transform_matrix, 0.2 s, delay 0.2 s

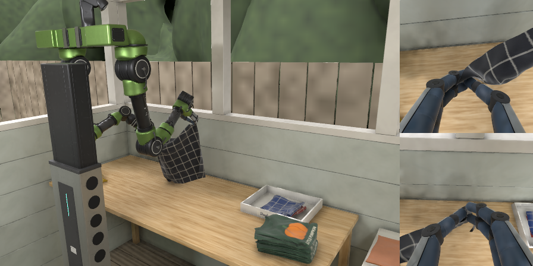R 598 -138 1235, 72 1 -70, 8 -99 8, 0, tips 0 -9 147, 12 8 148, -12 6 148. L 489 122 1119, 67 0 -74, -14 -98 -12, 0, tips 0 4 145, 12 -4 148, -12 -3 146. Base. Camera -912 -1355 1659, 77 59 -25, 61 -79 -2
right matrix: 0.690 0.083 0.719 0.598 0.113 -0.994 0.006 -0.138 0.715 0.077 -0.695 1.235; gripper: 0.000; thumb: 0.000 -0.009 0.147; index: 0.012 0.008 0.148; middle: -0.012 0.006 0.148
left matrix: 0.731 -0.137 0.669 0.489 -0.185 -0.983 0.000 0.122 0.657 -0.123 -0.743 1.119; gripper: 0.000; thumb: 0.000 0.004 0.145; index: 0.012 -0.004 0.148; middle: -0.012 -0.003 0.146
base: 0.000 0.000 0.000

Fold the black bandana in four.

right matrix: 0.743 -0.040 0.668 0.574 -0.044 -0.999 -0.010 -0.164 0.667 -0.022 -0.744 1.226; thumb: 0.000 0.005 0.141; index: 0.012 -0.003 0.144; middle: -0.012 -0.006 0.144
left matrix: 0.751 -0.191 0.632 0.500 -0.248 -0.969 0.003 0.129 0.612 -0.159 -0.775 1.157; thumb: 0.000 -0.005 0.141; index: 0.012 0.006 0.144; middle: -0.012 0.002 0.144
